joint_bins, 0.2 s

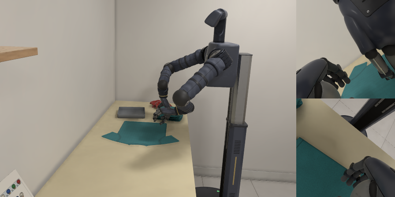R joints 65 23 -98 104 -112 79 88, 407 -54 122, 53 -3 -85, -85 6 -53, 30, tips 15 24 124, 21 69 126, 4 69 126, -13 69 122, -28 71 109. L joints 51 31 -120 116 -32 -94 115, 414 79 122, 53 -3 -85, -85 5 -53, 29, tips 15 -25 124, 21 -68 125, 4 -69 125, -13 -70 122, -28 -71 109. Torso joints 849. Base. Camera 390 1872 726, 5 -97 -24, -100 -6 3

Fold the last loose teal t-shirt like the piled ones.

123 141 138 129 136 117 135 84 128 128 128 128 129 128 128 129 128 128 129 128 128 129 128 128 130 128 131 130 128 127 85 128 129 128 128 127 128 128 127 128 128 127 128 128 127 128 128 128 128 128
